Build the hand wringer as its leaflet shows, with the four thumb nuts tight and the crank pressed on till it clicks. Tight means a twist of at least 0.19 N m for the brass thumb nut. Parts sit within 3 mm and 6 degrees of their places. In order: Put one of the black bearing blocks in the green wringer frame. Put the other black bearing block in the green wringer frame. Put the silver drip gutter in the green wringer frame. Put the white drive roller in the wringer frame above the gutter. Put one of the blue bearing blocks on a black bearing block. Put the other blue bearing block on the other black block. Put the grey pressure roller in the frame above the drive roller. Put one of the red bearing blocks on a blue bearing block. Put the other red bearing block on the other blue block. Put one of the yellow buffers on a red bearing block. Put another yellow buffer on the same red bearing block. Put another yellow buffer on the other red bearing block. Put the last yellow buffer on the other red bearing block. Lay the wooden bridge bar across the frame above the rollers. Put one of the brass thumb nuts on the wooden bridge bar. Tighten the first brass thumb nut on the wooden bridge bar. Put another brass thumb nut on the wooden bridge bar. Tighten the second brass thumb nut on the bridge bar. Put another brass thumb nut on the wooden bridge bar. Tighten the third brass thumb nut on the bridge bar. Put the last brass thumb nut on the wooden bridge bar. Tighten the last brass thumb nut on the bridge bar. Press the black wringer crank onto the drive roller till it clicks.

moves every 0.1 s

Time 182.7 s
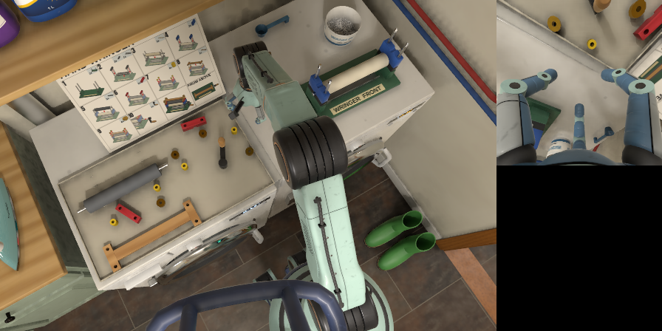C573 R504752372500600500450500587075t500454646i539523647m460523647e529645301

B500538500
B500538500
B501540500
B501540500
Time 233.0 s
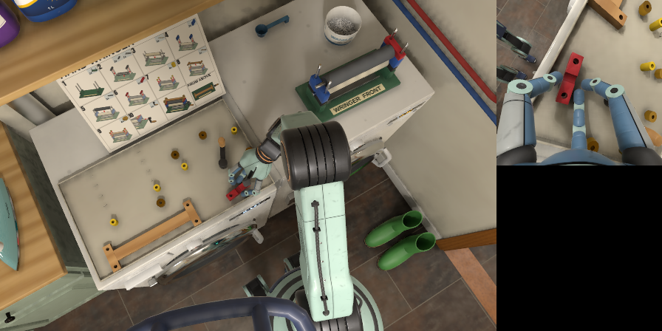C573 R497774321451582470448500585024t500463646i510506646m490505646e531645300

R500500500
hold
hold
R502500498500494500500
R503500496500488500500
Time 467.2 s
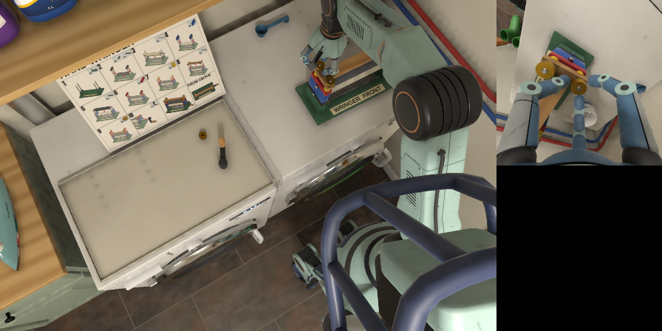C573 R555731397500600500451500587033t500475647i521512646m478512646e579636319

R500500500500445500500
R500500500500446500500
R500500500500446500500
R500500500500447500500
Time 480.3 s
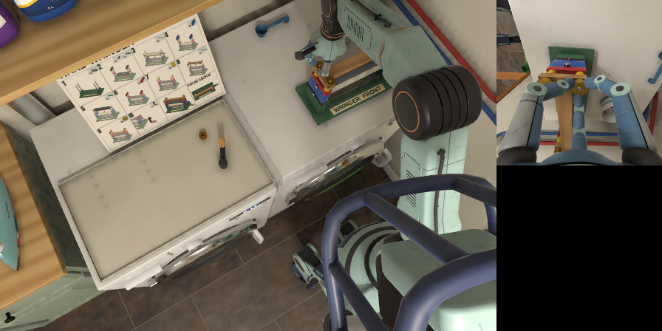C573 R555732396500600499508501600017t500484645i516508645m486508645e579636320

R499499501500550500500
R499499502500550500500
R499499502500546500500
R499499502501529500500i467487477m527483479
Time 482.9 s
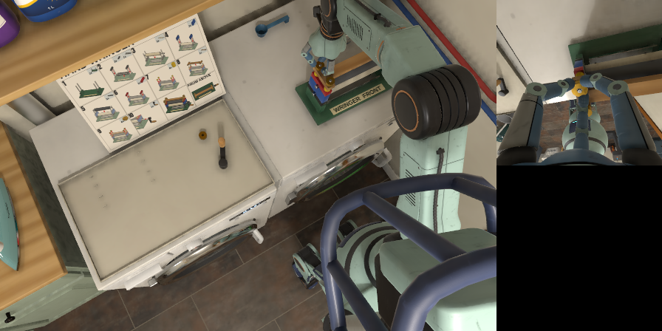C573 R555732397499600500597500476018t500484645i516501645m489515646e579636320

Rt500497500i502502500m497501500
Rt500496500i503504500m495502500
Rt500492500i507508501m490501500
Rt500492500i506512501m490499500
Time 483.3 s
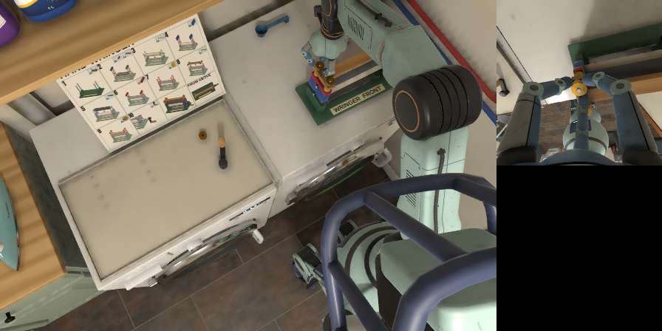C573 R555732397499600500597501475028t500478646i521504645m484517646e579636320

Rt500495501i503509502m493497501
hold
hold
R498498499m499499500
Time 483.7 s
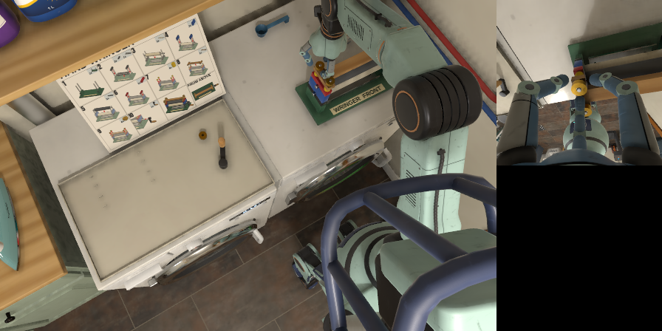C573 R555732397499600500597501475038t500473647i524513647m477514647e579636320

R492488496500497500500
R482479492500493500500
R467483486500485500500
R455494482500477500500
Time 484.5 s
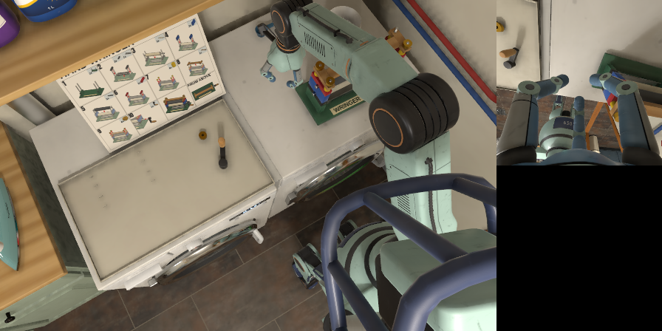C573 R526730385500600500596500526038t500473647i524513647m477514647e568636315

R454525481500474501500
R455526482500474501500
R455527482500473501500
R455527482500473501500
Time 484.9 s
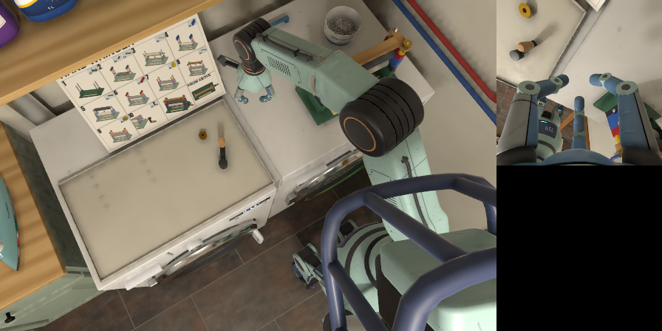C573 R506741376500600500578500562038t500473647i524513647m477514647e557643316

R455526482500474501500
R455526481500474500500
R456526482500474500500
R457526482500474501500
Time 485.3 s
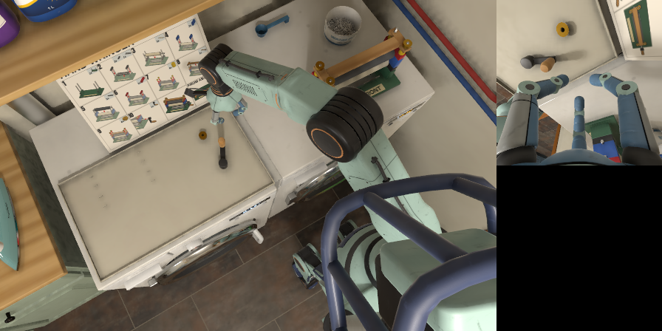C573 R486753368501600500548500588038t500473647i524513647m477514647e544652316

R461525484500477501500
R466523486500480501500
R476520491500486501500
R485517494501492501500
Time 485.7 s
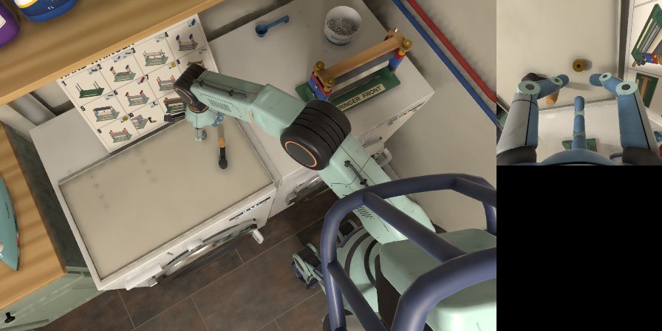C573 R471763362501600500520500598038t500473647i524513647m477514647e535663316

R493510497501496501500
hold
hold
hold
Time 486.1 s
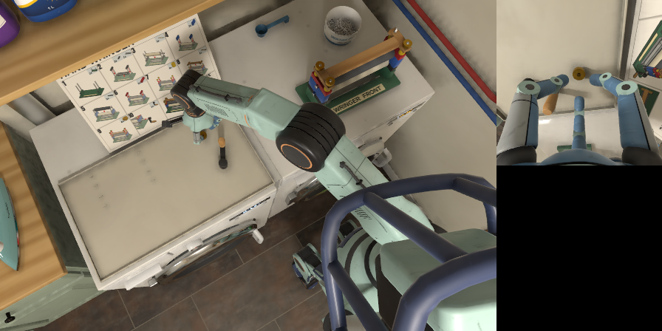C573 R470766361500600501516499599038t500473647i524513647m477514647e533664316

hold
R498509498
R496518496499501500500
R496520496
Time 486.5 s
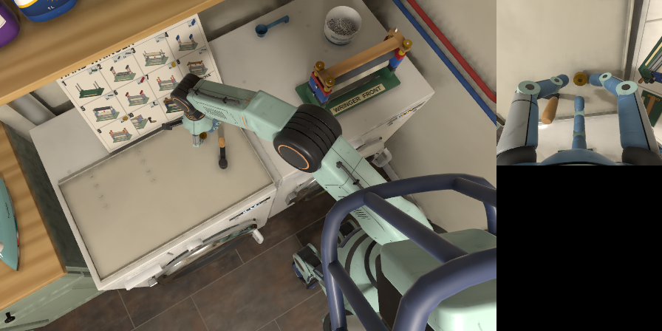C573 R469769361500600500517500599038t500473647i524513647m477514647e532667316

R498518498
R499515500
R500512500
R500506500
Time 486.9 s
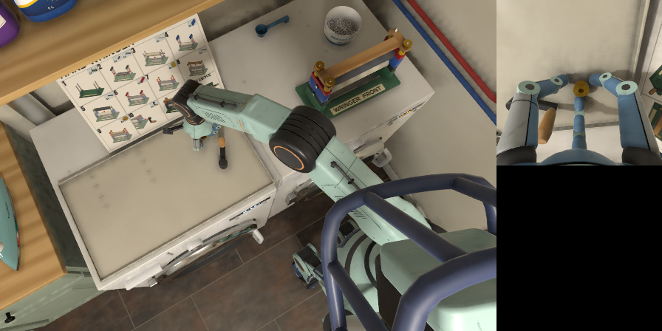C573 R468776360500600500517500599038t500473647i524513647m477514647e531670317

hold
Ri500501500
hold
Rt500506500i494497500m505497500
Rt500512500i489494500m510494500
Rt500511500m510494500
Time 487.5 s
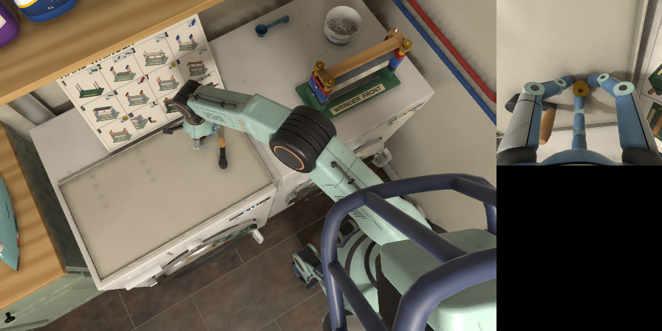C573 R468776360499600500517500599025t500481647i519511648m482510647e531670317

Rt500503498i494497497m504498498
Rt500507496i487493494m510494495
Rt500512494i482490490m515491491
R501498500t500513495m516491492
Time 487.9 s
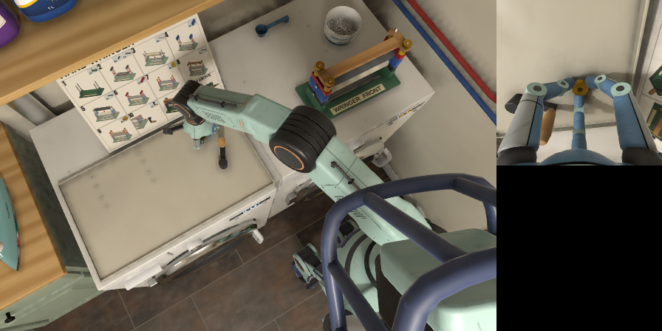C573 R468776360500600500517500599019t500484646i517509646m485508646e531670317

R503484501m515492492
R506468503500498500500t500511495
R517459508500491500500
R528458513500483499500
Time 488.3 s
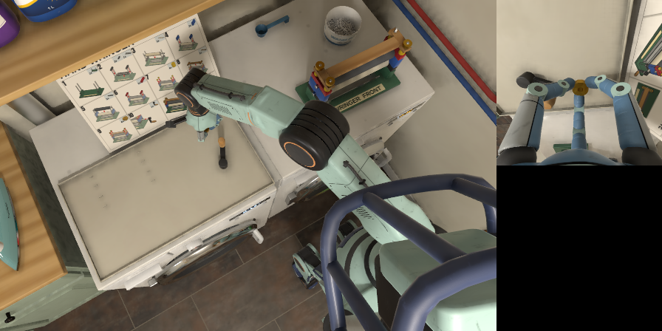C573 R473763362499600500508500600019t500484646i517509646m485508646e535663316

R536463517500479499500
R541467519500477500500
R543471520499477500500
R544471521500476499500
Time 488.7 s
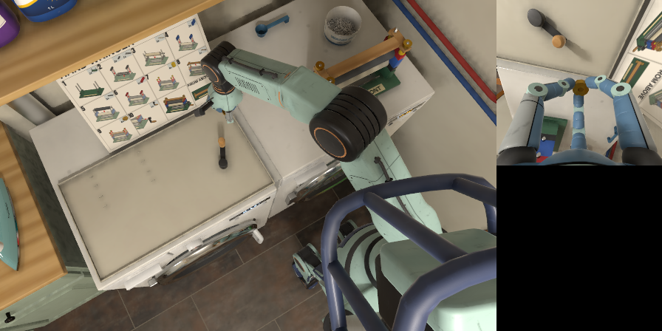C573 R489750370499600500478500597018t500484646i517510646m485507645e547650316

R543471521500476499500
R544470520500476499500
R543471520500477499500
R543471521500477499500i484489491m515495492
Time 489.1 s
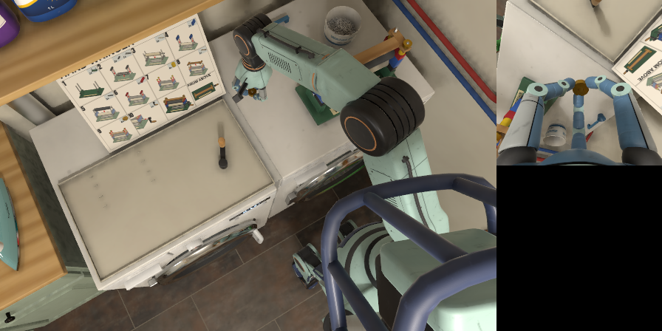C573 R510736380500600500441500581018t500484646i517510646m485507645e559641316

R543471521500476499500
R543471520500476499500
R543473520500477500500
R544474521500476500500
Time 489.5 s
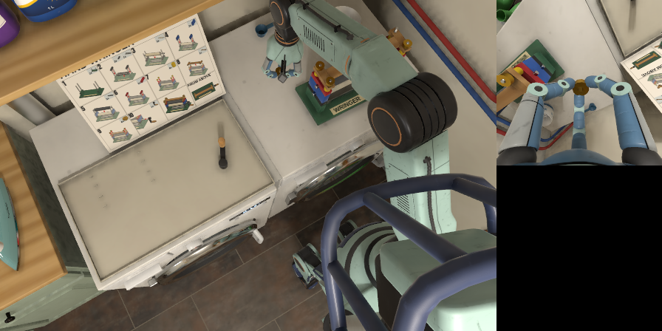C573 R529723389499600500417499555018t500484646i518509646m486508645e569636315

R546478522500476499500
R547483523501477499500i483491491m513494493
R548492523501477499500
R549498523500476499500
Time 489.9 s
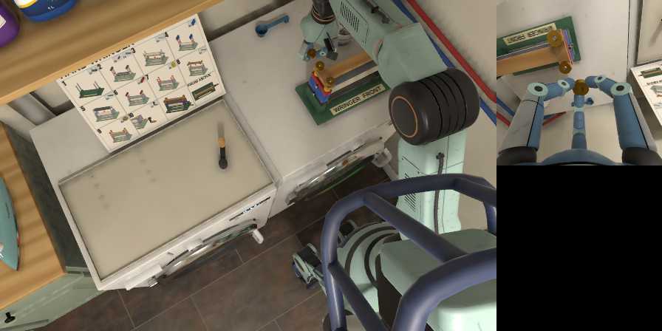C573 R550717399500600500403500523018t500484646i517509646m486508645e577635317

R550502524500476499500
R551504525500477499500
R551504524501477499500
R550505524501476500500
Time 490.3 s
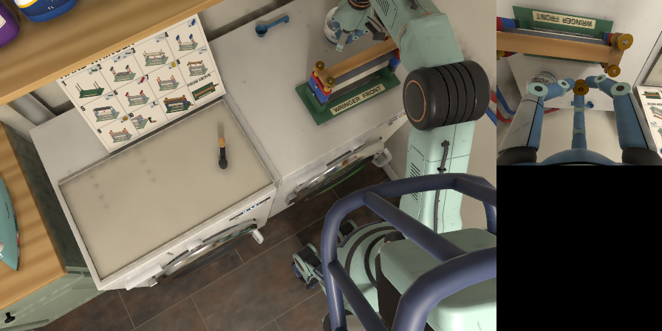C573 R572719409500600500401500487018t500484646i517509646m486508645e584638324

R550504524501476500500
R550504524500476499500
R550504524500476499500
R549505524501477499500
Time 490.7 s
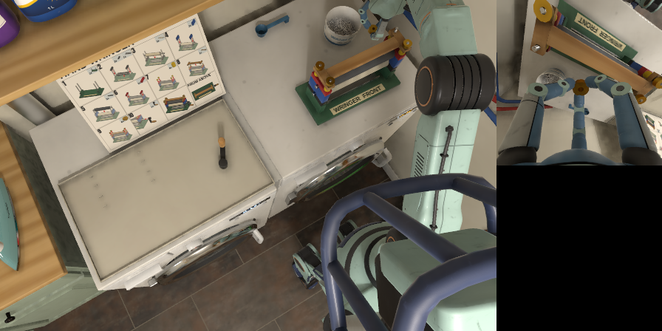C573 R594721420500600500412500453018t500484646i517509646m486508645e592645332

R544505521501479499500
R538505518501482499500t500511494i483490491m513495494
R528507513501487500500
R518508509500492500500
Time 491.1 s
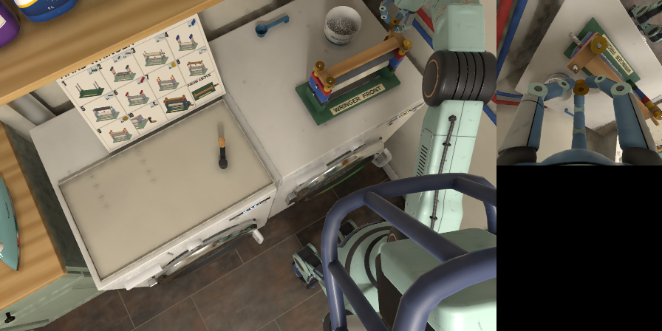C573 R608723426500600501424500434018t500484645i517509647m486508645e600652339

R509505505
hold
R500500500501500499500
hold
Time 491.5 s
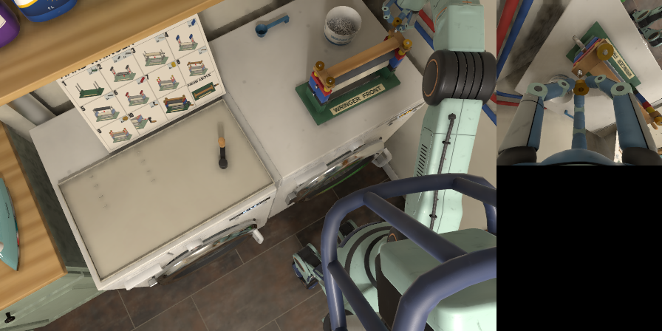C573 R610724428501600501427501432018t500485645i517509647m486508645e601654341

hold
hold
R504502499498500500500
R508505499496500499500
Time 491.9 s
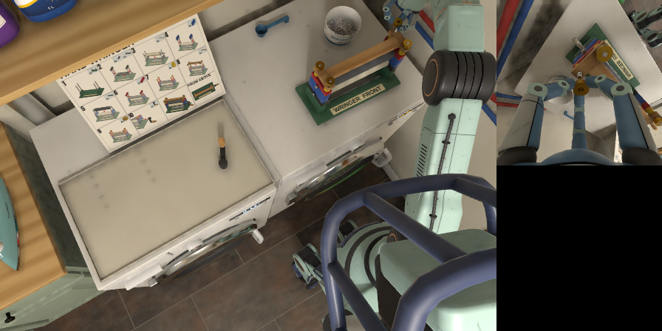C573 R611725427501600500427500432018t500485645i517509647m486508645e601655341

R508507500496500499500
R504506500
R501505500499500500500
R499503500
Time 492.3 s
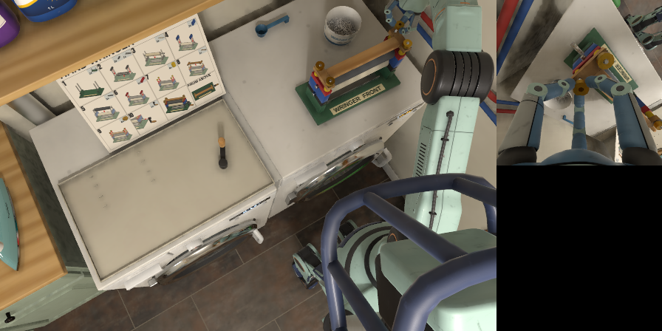C573 R613728427502600496427498432018t500485645i517509647m486508645e602658343

R498503501
R498503501
R499503500
R500503500
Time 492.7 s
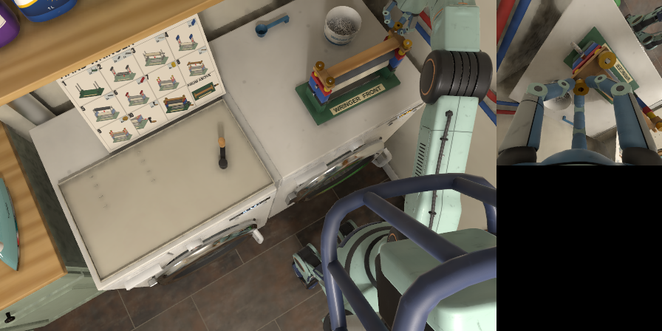C573 R613729427502600496427498432018t500485645i517509647m486508645e602659344

R501502500
hold
hold
hold
R500502500
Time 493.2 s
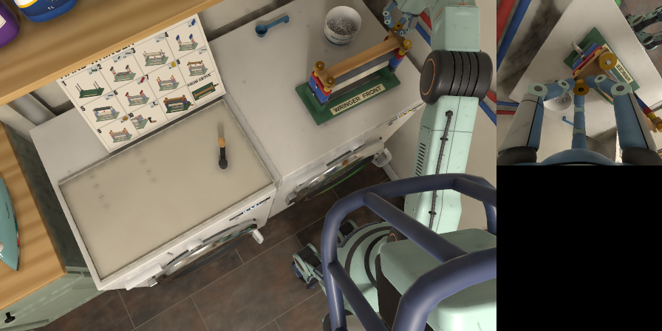C573 R613729427502600496427498432018t500485645i517509647m486508645e602659344

R500504500
R500505499501500500500t501511495i482490490
R500505499502500501500
R500503499503500501500
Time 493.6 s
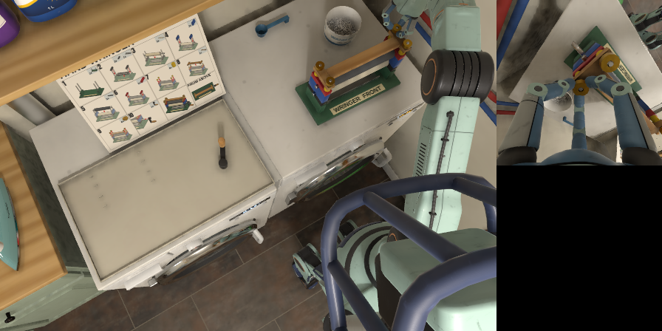C573 R613731427501600498427499432018t500484646i517509646m485508645e602658343

R500502499503504501500
R500502499501523501500
R500502499500543501500
R500502499500552500500
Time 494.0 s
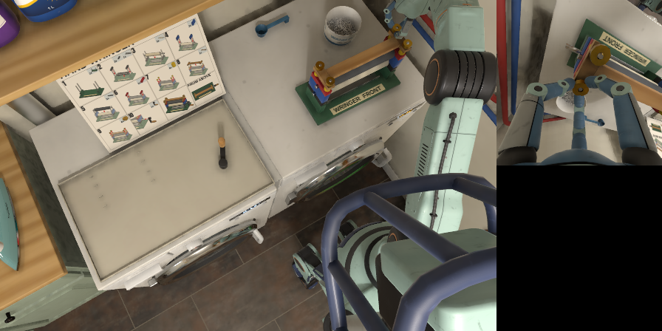C573 R613731427500600500405500469018t500484646i517509646m485508645e602656342

R499502499500554500500
R499502500499554500500
R499502500499554500500
R499502500500554500500
